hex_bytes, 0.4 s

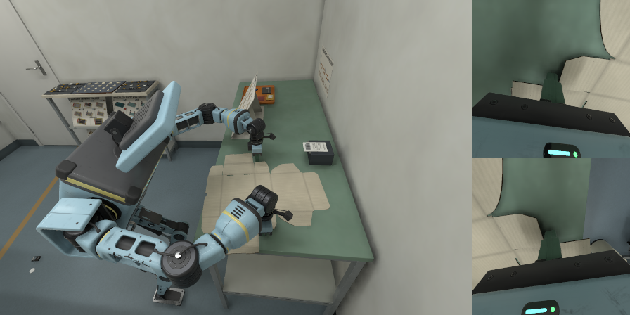R 43 788 472, 0 100 0, -1 0 -100, 0. L 46 788 904, 0 100 0, -1 0 -100, 0. Base. Camera 802, -5 64 76, 100 8 0

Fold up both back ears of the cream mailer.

7FF792799800800800FF080186C79B800800800FF5800800800
